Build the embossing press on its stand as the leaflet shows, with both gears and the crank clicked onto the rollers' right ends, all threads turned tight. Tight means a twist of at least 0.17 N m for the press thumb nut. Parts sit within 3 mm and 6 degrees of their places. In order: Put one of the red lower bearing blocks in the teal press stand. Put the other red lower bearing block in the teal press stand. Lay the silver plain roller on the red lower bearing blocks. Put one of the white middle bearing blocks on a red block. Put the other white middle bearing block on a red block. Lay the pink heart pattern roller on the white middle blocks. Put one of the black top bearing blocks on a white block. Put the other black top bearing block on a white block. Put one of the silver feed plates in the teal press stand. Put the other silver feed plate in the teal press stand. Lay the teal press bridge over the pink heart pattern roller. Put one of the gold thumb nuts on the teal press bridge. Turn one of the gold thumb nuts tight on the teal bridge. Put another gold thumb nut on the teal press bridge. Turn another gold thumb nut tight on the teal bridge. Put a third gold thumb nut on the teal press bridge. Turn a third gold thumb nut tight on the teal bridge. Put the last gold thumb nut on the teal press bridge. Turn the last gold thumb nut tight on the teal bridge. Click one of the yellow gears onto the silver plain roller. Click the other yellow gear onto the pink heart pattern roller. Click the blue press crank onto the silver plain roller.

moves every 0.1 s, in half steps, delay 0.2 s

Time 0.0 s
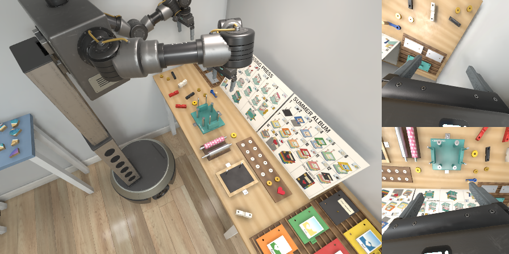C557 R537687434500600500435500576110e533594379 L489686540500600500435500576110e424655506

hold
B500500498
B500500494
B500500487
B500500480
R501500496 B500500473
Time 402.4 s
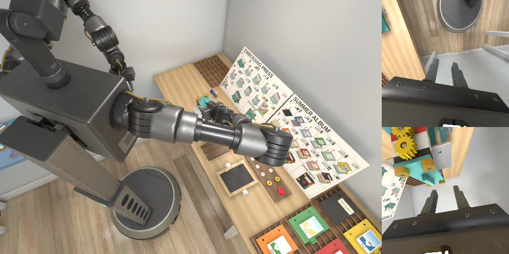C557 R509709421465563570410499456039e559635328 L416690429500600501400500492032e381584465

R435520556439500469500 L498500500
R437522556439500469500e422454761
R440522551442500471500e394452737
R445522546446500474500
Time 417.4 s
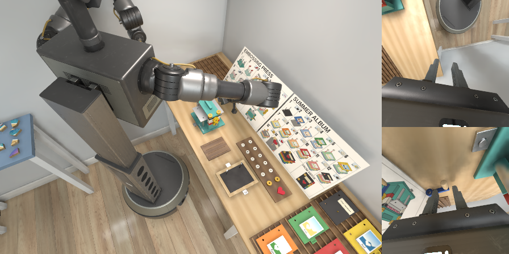C557 R543752464469577556412499452034e571651383 L436690465500600500400500498032e405584504

R499510502
R498504501
hold
R500500500500500500466
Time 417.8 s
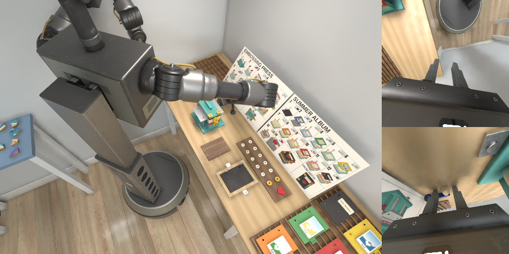C557 R543754465469576557412500453034e570653384 L436690465500600500400500498032e405584504

hold
hold
hold
hold
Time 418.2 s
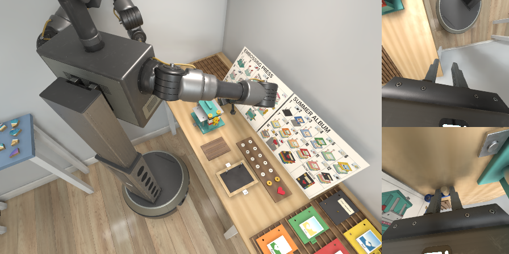C557 R543754465469576557412500453015e570653384 L436690465500600500400500498032e405584504

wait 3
R500486500
R498472501501496498500
R496454501507480488500
R493444504514462477500
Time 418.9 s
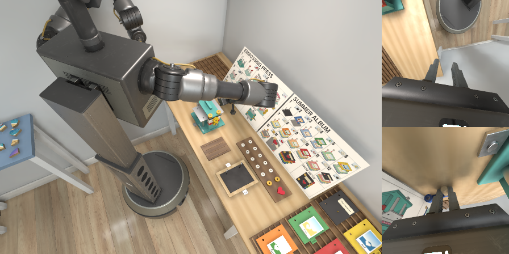C557 R543752465469577557412500452014e570651383 L436690465500600500400500498032e405584504

R491444505520444469500
R486450508527432463500
R484456511530426460500e506464515
R483460513532426459500e506466521
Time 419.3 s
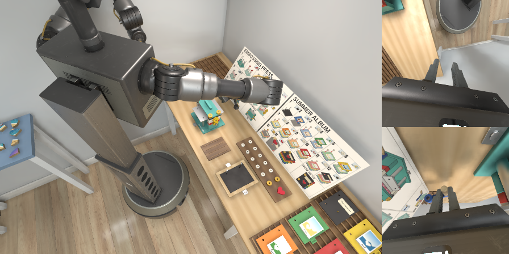C557 R541742465466576555432520430014e573644382 L436690465500600500400500498032e405584504

R478462517534424461500
R474466518534424461500
R471468523536426460500
R469474524537428462500
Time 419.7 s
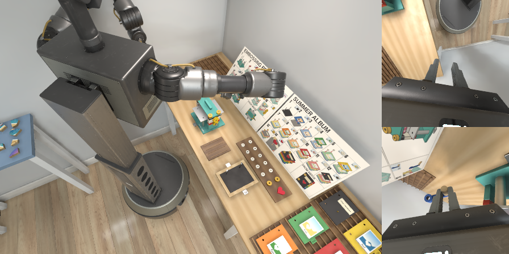C557 R537734468458574552485551416014e573638387 L436690465500600500400500498032e405584503

R466478527539428463500
R467482529542428465500
R464490527544428464500
R464494527544430466500
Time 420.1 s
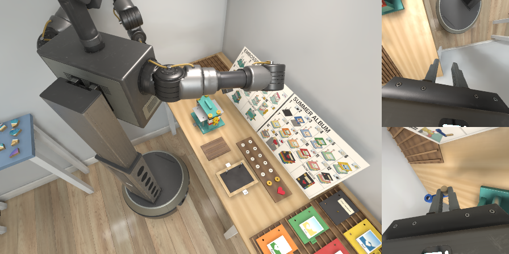C557 R531729473452573549541568439014e573635394 L436690465500600500400500498032e405584503

R464500527546430466500e487508539
R467504529547430467500e485516536
R465510529549430467500
R466516527551432468500
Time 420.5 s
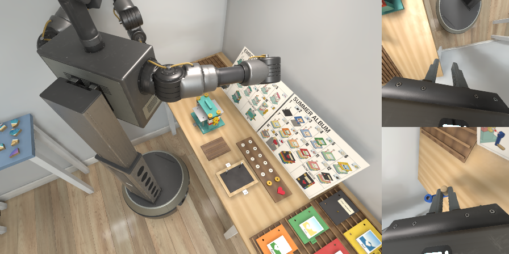C557 R524728479445570545576565492014e570636402 L436690465500600500400500498032e405584504

R470520526552432470500e482522537
R471526521552432470500
R474530518552436472500e479530533
R478530517549442475500e477530530
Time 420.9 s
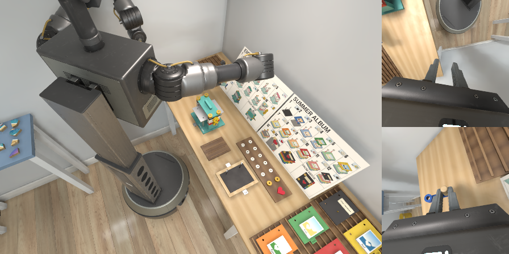C557 R517732485438567541575536556014e566641410 L436690465500600500400500498032e405584504

R484536511542454481500
R488538508533464484500
R493534504518478491500
R497524503509490495500
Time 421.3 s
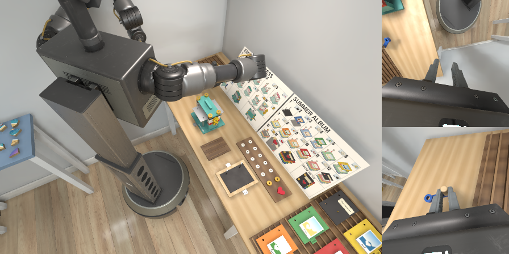C557 R513738487434564538555507583014e561647416 L436690465500600500400500498032e405584504

R500512500
R499504498
R499500498500500500500
hold
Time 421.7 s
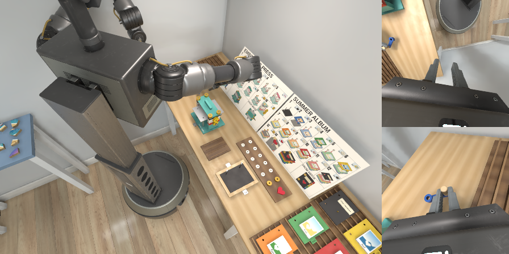C557 R513743488433564538549500587014e560649417 L436690465500600500400500498032e405584504

hold
hold
R498506501
R498516501
R500524500
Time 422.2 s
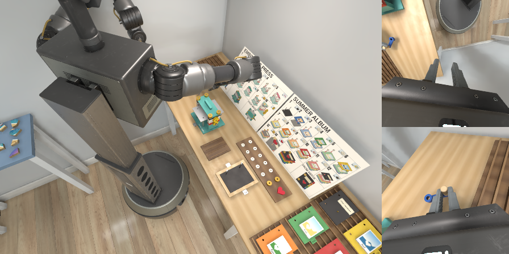C557 R513743488433564538549500587014e560649417 L436690465500600500400500498032e405584504

R502528499
R500522500
R498514501
R501506502
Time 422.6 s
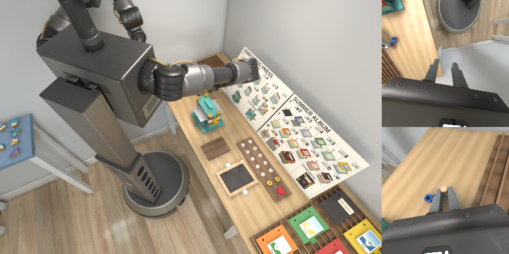C557 R513748488433564538549500587014e558654418 L436690465500600500400500498032e405584504

hold
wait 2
R499500498500500500516
hold
hold
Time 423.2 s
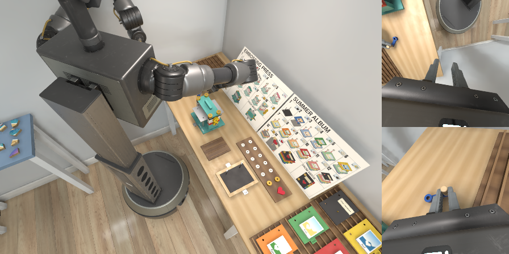C557 R513749488433564538549500587014e557654418 L436690465500600500400500498032e405584504

hold
hold
hold
R500486500
R500472500
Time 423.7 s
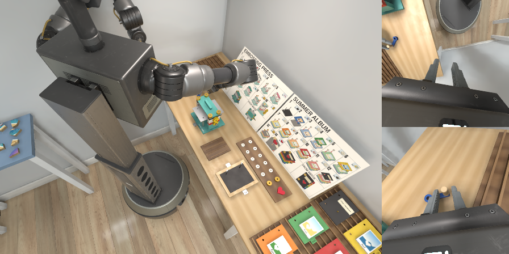C557 R513749488433564538549500587030e557654418 L436690465500600500400500498032e405584504

R500450500493508498500
R499440498482520495510
R499442496468540491500
R497456488459556487500
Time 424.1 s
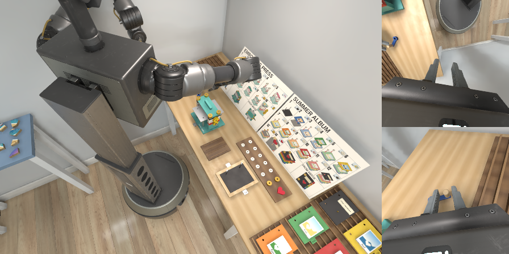C557 R513741488437567538554504584030e561646416 L436690465500600500400500498032e405584504

R492468481456568486500
R489476478461572487500e503460510
R486484475467574487500e493470525
R484490473471576486500
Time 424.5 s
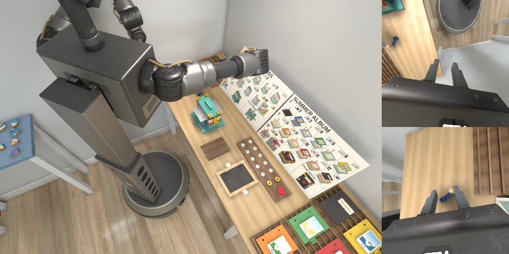C557 R511733484461583540586517548040e564636415 L436690465500600500400500498032e405584504

R483500470477580484500
R481506470481580485500
R484516473487578485500
R490522480491572484500
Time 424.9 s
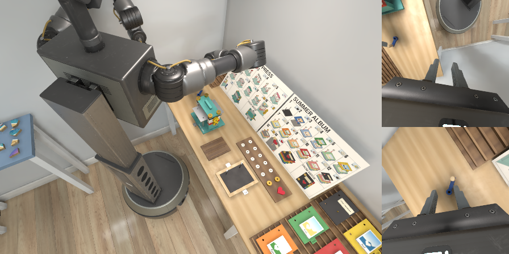C557 R508733478492592537599511493040e559634425 L436690465500600500400500498032e405584503

R494528487496562487500e427520578
R498528494499548488500
R501526498500532492500
R502522499501516496500
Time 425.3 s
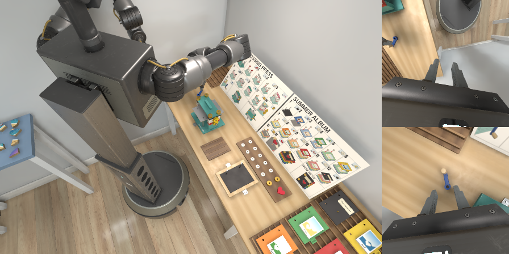C557 R507737475516593533588502452040e546638439 L436690465500600500400500498032e405584504

R502514499
R502506499500502500500
hold
hold
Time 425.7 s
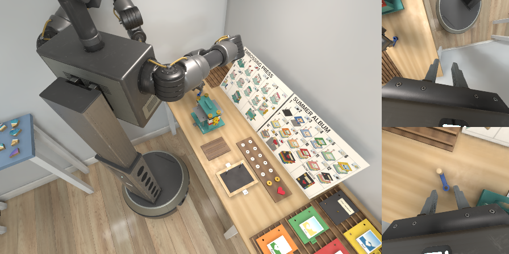C557 R507740475520593532584500446040e543641441 L436690465500600500400500498032e405584504

hold
R501508502500498500500
R501520504500494500500
R502538506500486500500
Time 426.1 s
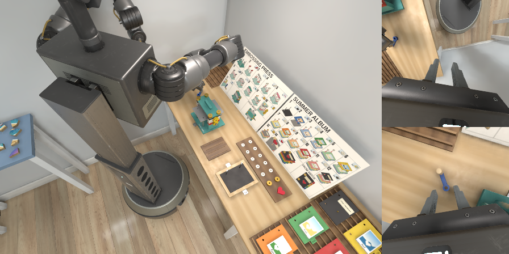C557 R507741476520593532584500446040e543641441 L436690465500600500400500498032e405584504

R502550506500482500500
R502552506500486500500
R502544506
R502530506
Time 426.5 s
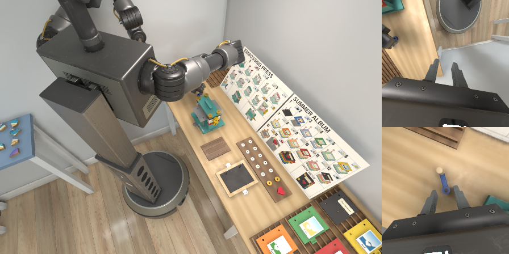C557 R508751477517593533589500454040e544647439 L436690465500600500400500498032e405584504

R501518504
R501508502
hold
hold
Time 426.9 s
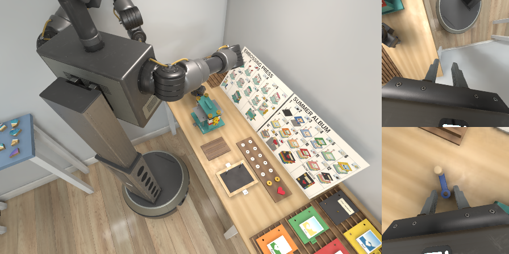C557 R508755478517593533589500455040e543650438 L436690465500600500400500498032e405584504

R500498500500500500460
hold
hold
hold
hold
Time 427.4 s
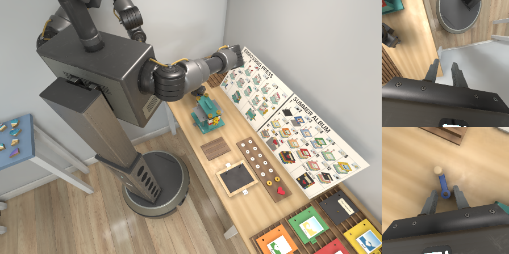C557 R508755478517593533589500455022e543650438 L436690465500600500400500498032e405584504

hold
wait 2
R498488499
R493472498e502478508
R486444494503506503500e507464508
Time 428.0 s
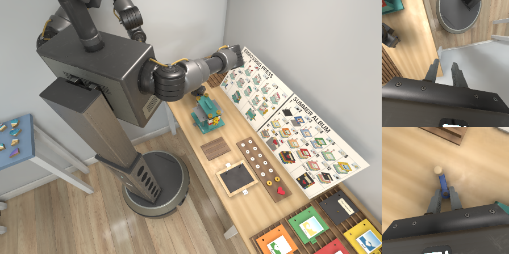C557 R508753478517593533589500455021e543650438 L436690465500600500400500498032e405584504

R480420487507512508500e514452504
R495400483516526518500
R518394478521538529500
R545404470526546538500
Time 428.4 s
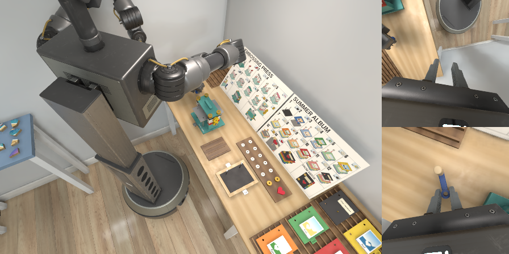C557 R505739476514592537584509447021e547641437 L436690465500600500400500498032e405584504

R565418464525550543500
R579434456524550547500
R583448448523550550500e581492286
R582460440524548551500e556496279
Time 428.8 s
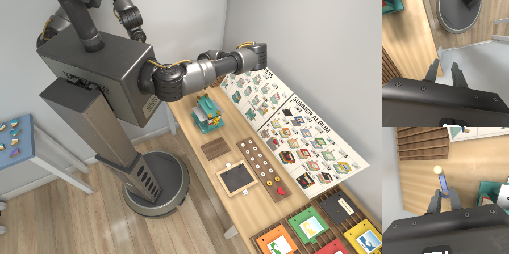C557 R517722469503587549555540427021e568634409 L436690465500600500400500498032e405584504

R580468433522546552500
R575478424518546555500
R571482416515544558500
R563494409514542561500
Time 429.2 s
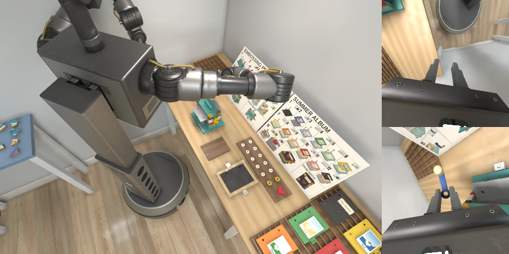C557 R533715455491578562510563423021e575633367 L436690465500600500400500498032e405584504

R555500404511538559500
R546506401510536562500
R535512400508534562500
R521520396505532565500
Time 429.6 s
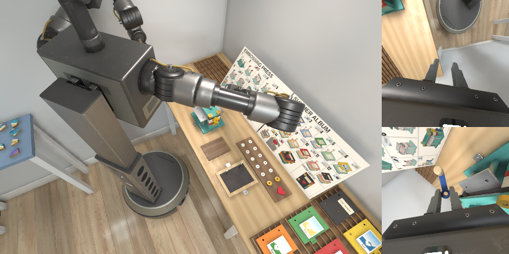C557 R546715433477564574455560434021e570628339 L436690465500600500400500498032e405584504

R511526397503530566500
R497534399501526568500
R485542400501524566500
R468550412499520561500
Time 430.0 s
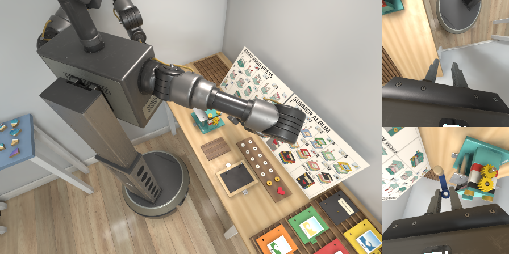C557 R548719415468551580423536446021e566626331 L436690465500600500400500498032e405584504

R454554428498514551500e508574541
R448554453498508536500e501580533
R447552468499506523500
R458540485500504513500
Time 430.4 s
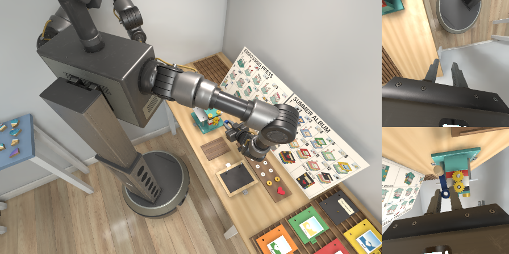C557 R541730400460539583411505455021e568637338 L436690465500600500400500498032e405584504

R476522497
hold
R496502501
hold
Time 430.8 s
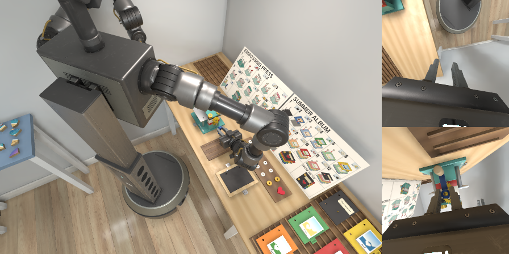C557 R534736398459537583410500456021e567646340 L436690465500600500400500498032e405584504

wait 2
R497502505
R495504510
R491508517
R490512522
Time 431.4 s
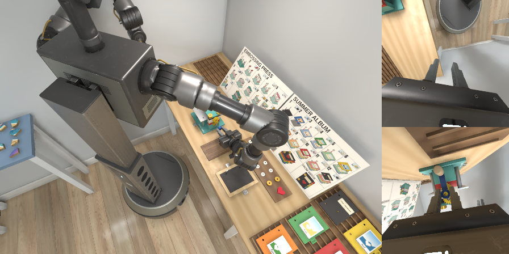C557 R534736398459537583410500456021e567646341 L436690465500600500400500498032e405584504

R488510522
R489504520
R492498515
R497498509
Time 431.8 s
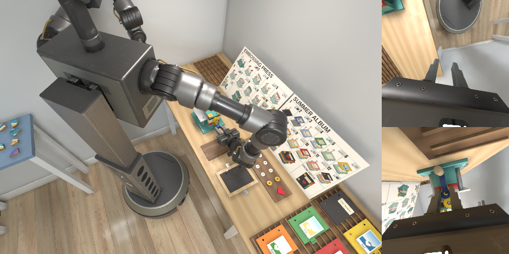C557 R532738402459537583410500456021e567648343 L436690465500600500400500498032e405584504

hold
R499500502
hold
hold
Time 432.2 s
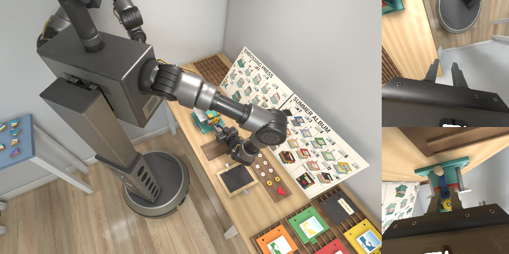C557 R531738404459537583410500456021e567648343 L436690465500600500400500498032e405584504

hold
R499500502
R496500507
R492500515
R490498522
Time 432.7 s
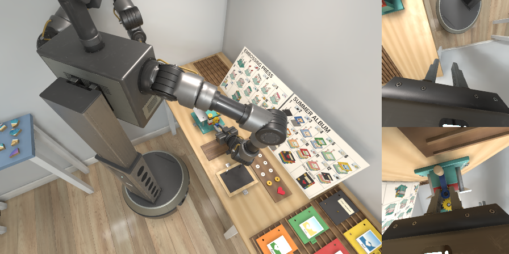C557 R531738405459537583410500456021e567648343 L436690465500600500400500498032e405584504

R488500522
R485500527
R484500532
R483500534 L496502507
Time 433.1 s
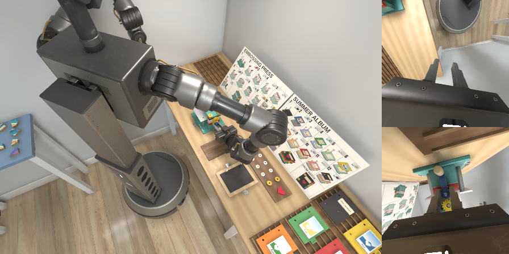C557 R530738406460538583410500457021e567648343 L436689464500600500400500498032e405584504

R483500534
L494502508
hold
hold
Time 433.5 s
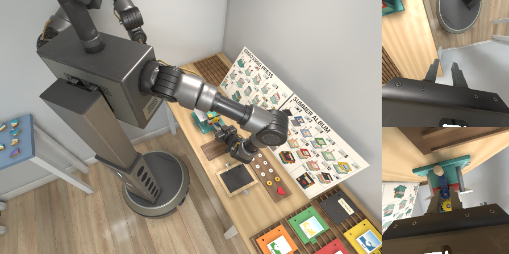C557 R530738406460538583410500457021e567648343 L436690464500600500400500498032e405584504

hold
R489500520
R496500507
R501500498
R503498491 L499500504
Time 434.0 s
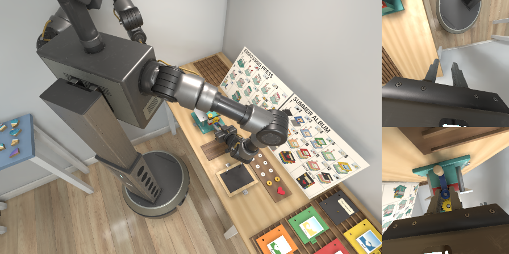C557 R530738406459538583410500456021e568648344 L436690465500600500400500497032e404584504

R505500490 L502500499
R504500491
R504500493
hold
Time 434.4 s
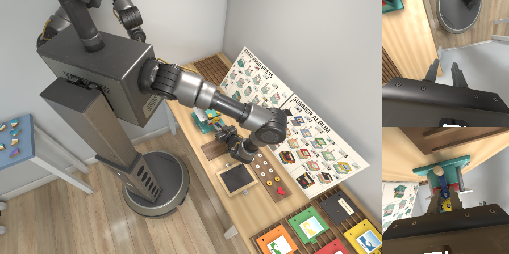C557 R530738406459538583410500456021e567648344 L436690465500600500400500497032e404584504

R504500491
R502500493
R501500496
R501500498500500500513
